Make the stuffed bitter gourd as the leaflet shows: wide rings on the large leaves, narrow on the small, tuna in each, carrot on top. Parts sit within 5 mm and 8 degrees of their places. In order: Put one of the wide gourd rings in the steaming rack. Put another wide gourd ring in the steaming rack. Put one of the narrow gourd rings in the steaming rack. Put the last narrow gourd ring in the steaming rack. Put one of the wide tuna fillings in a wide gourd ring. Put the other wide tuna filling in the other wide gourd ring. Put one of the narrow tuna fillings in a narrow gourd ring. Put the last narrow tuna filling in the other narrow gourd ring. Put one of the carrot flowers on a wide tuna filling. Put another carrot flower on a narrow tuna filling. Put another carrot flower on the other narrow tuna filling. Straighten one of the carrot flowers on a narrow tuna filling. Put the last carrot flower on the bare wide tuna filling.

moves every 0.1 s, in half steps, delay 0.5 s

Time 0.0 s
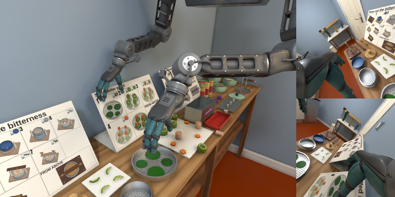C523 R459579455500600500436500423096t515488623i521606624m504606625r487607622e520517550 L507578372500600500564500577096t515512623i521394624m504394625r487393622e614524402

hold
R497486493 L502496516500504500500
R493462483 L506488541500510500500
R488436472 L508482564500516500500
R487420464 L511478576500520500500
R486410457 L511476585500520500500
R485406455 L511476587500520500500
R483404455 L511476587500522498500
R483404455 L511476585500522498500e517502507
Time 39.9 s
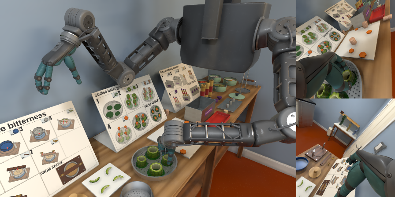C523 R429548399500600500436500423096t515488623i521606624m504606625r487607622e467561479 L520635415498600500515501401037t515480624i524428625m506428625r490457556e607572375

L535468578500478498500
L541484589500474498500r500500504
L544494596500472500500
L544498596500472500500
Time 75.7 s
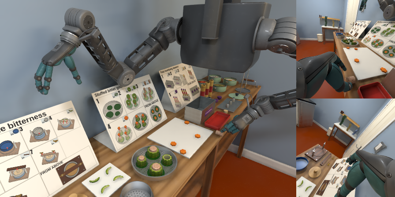C523 R429548399500600500436500423096t515488623i521606624m504606625r487607622e467561480 L600631464450577540563500578026t515481624i515425625m506456574r490460566e694543414

Lt500501500i500499500
L500500500
Lt500494500i500505500
hold
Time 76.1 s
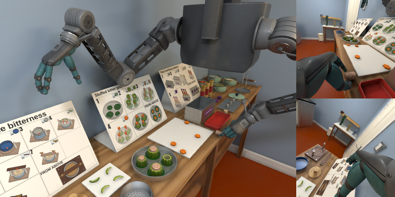C523 R429548399500600500436500423096t515488623i521606624m504606625r487607622e468561480 L599638465449577540562500579020t515477624i515429625m506456574r490460566e692549416

Lt500495500i500505500
Lt500495500i500505500
Lt500495500i500505500
Lt500495500i500505500
Lt500497499i500504499
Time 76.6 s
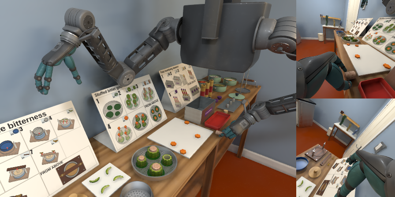C523 R429548399500600500436500423096t515488623i521606624m504606625r487607622e468561480 L599639465449577540562500579018t515476625i515430625m506456574r490460566e692550416

Lt500493497i501508497m500500498r500500498
Lt501488496i502513496m500500497r500500497
Lt501487496m500500497
Lm500500497r500500497
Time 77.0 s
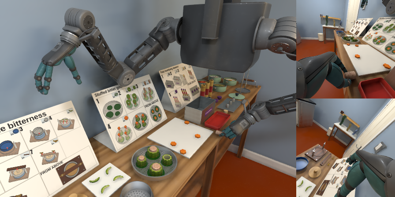C523 R429548399500600500436500423096t515488623i521606624m504606625r487607622e468561480 L599639465449577540562500579011t515471625i515435626m507456574r490460566e692550416

Lm500500497r500500497
Lm500500497
Lm500500497r500500497
hold
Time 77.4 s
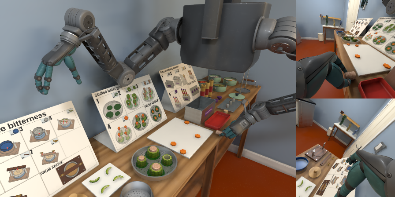C523 R429548399500600500436500423096t515488623i521606624m504606625r487607622e468561480 L599639465449577540562500579009t515471624i515436625m507456572r490460563e692550416

L500496500m500500497r500499497
L496474497
L493450495498500498500m500500497
L479438489487504490500m500500497r500499499
L464440482478506483500e501494494
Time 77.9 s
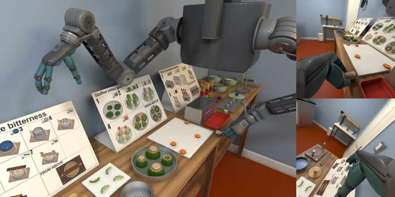C523 R429548399500600500436500423096t515488623i521606624m504606625r487607622e468561480 L599639465449577540562500579009t515470624i515436625m507456568r490460560e692550416

L447452476473506478500e495516505
L436468468471508477500m500499500r500499499
L432482465473508478500
L433490463473508478500
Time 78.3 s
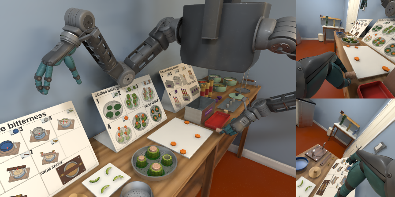C523 R429548399500600500436500423096t515488623i521606624m504606625r487607622e468561480 L598633464450577539562500579009t515470624i515436625m507456565r490459557e693547414

L431494463471508477500
L431498463471508477500
L430500465471508477500
L433500463471508477500e430572546
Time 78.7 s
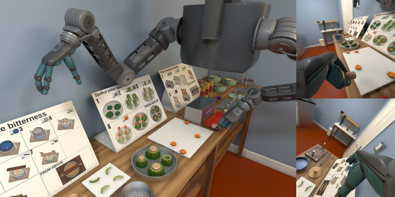C523 R429548399500600500436500423096t515488623i521606624m504606625r487607622e467561480 L588623459464590526566504575009t515470624i515436625m507456563r490458556e692549417

L431498463473508478500
L431500463473508476500
L431500463473508476500
L433500463471508477500
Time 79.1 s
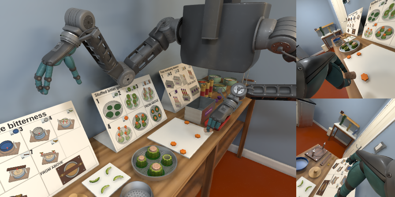C523 R429548399500600500436500423096t515488623i521606624m504606625r487607622e467561479 L574622450481598508571508570009t515470624i515436625m507455563r490457556e685562429

L433500463471508477500
L432502465473508478500
L431502463473508478500
L433502463473508478500e408528494
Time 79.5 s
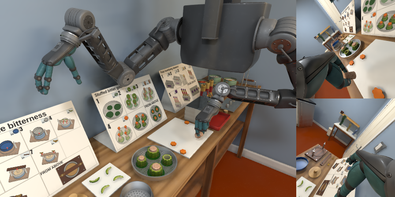C523 R429548399500600500436500423096t515488623i521606624m504606625r487607622e467561480 L560622441499599488576509564009t515470624i515436625m507455563r490457556e668577439

L433502463473508478500
L433504463473508478500
L433504463473508480500
L435506464473508480500e416506469
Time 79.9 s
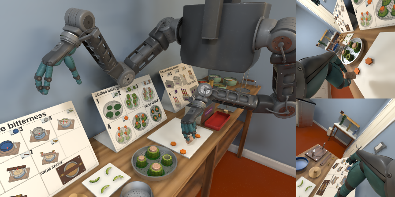C523 R429548399500600500436500423096t515488623i521606624m504606625r487607622e467561480 L546622432515593467581508558009t515470624i515436625m507455563r490457556e648587444

L444510469476506482500e424502454
L457512475482504485500e438500454
L478508486491504491500e466500473
hold
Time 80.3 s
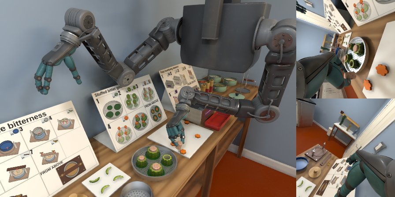C523 R429548399500600500436500423096t515488623i521606624m504606625r487607622e467561479 L531623424527581448586504552009t515470624i515436625m507455563r490457556e628592442

hold
hold
hold
hold
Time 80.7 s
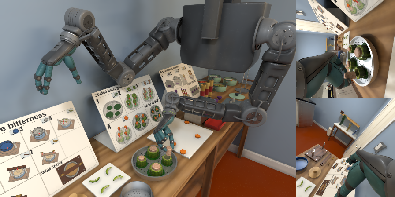C523 R429548399500600500436500423096t515488623i521606624m504606625r487607622e467561480 L520624416535566433588501547009t515470624i515436625m507455563r490457556e612592435

L500506500
L500510500
L500512500500500502500e498500490
L500512502e498500486
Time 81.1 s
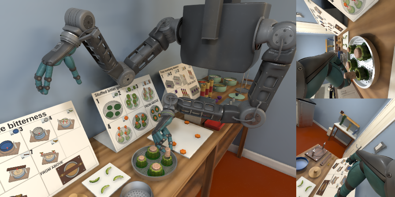C523 R429548399500600500436500423096t515488623i521606624m504606625r487607622e467561479 L519624416535565432589500546009t515470624i515436625m507455563r490457556e610592433

L500512500e498500490
L500510500e497500493
L500510502e497500493
L500512502e497500493
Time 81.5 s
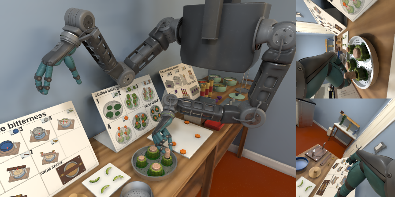C523 R429548399500600500436500423096t515488623i521606624m504606625r487607622e467561479 L519626416535565432589500546009t515470624i515436625m507455563r490457556e610592433

L500512500e499500494
L500510500e501500496
L500510500
L500512500
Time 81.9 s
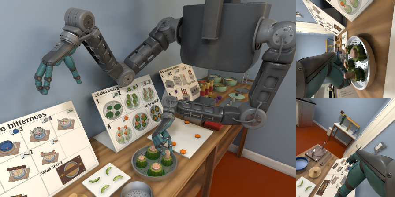C523 R429548399500600500436500423096t515488623i521606624m504606625r487607622e467561479 L519628416535565432589501546009t515470624i515436625m507455563r490457556e610592431

L500512500
L500512500
L500500500
hold
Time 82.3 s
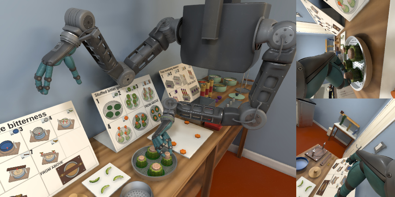C523 R429548399500600500436500423096t515488623i521606624m504606625r487607622e467561479 L519631416535565432589501546009t515470624i515436625m507455563r490457556e609592430

hold
hold
hold
hold
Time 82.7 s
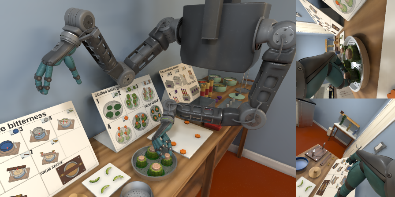C523 R429548399500600500436500423096t515488623i521606624m504606625r487607622e467561479 L519632416535565432589501546009t514470624i515436625m507455563r490457556e609592430

Lt502489497
Lt501495499i501506499
L500498500t500501500i500499500
L500496500t499502500i500498500
L500494500t500504500i500496500
L500482500t500509500i500491500m500501503r500501503
L500466500502498502500t500508500m500501506r500502506
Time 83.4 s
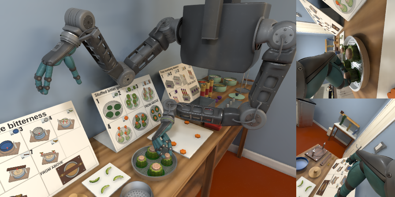C523 R429548399500600500436500423096t515488623i521606624m504606625r487607622e467561479 L519632416535565432589501546010t515470624i515436625m507455563r490457556e609592430

L502448500505496505500t500505500i500495500r500502508
L504438501507494507500m499500506
L512436504512488512500m499500505r500500504
L519442509516484517500m500501505
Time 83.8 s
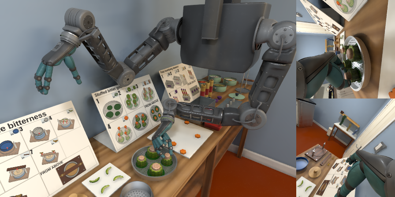C523 R429548399500600500436500423096t515488623i521606624m504606625r487607622e467561479 L519631416535565432589501546015t515473624i515433626m507455563r490457556e609592430

L526464514514486514500m500500502r500500502
L530488517510488512500m500500502
L519498511507494507500
Lm500500501
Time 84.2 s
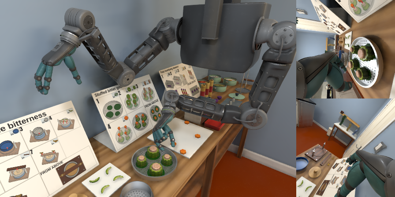C523 R429548399500600500436500423096t515488623i521606624m504606625r487607622e467561479 L520620416534570437587503549024t515480624i515426626m506456570r490460564e610592430

L500500500
hold
hold
Lt500504501i499495501
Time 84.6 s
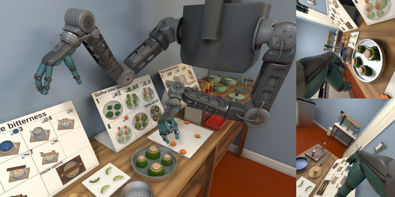C523 R429548399500600500436500423096t515488623i521606624m504606625r487607622e467561479 L525614420532579448581506558024t515480624i515426626m506456574r490460566e615593434

Lt500513502i499485502
Lt500524501i500477500
Lt501527498i501477497
Lt501520496i501483496
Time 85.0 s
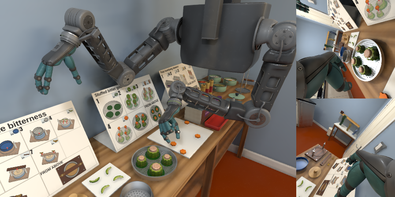C523 R429548399500600500436500423096t515488623i521606624m504606625r487607622e467561479 L525614420531579448581506558024t515480624i515426626m506456574r490460566e616593434

Lt500510497
hold
hold
hold
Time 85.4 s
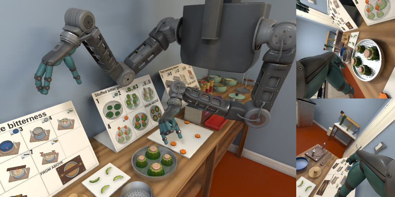C523 R429548399500600500436500423096t515488623i521606624m504606625r487607622e467561479 L525614420532579448581506558051t515498626i514407627m506456574r490460566e616593434

L521500511507492507500t500489502i500510502
L543498525516484515500t501484500i500518497e540500514
L556498531521480519500t501484497i500517496
L556500529521480521500t500488492i500514487
L547512523521480521500t500487484i501512485
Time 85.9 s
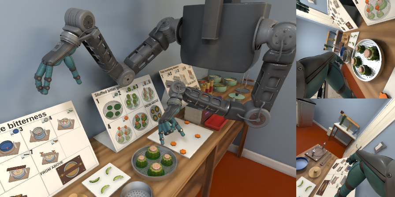C523 R429548399500600500436500423096t515488623i521606624m504606625r487607622e467561479 L525614420532579448581506558072t515512623i515395624m506456574r490460566e616593434

L534528517523480522500t500489486i501510489
L519546507523480522500t500495492i501503495
L508560499521480521500t500496496i500501499
L503566496521480521500t500500501i500502499
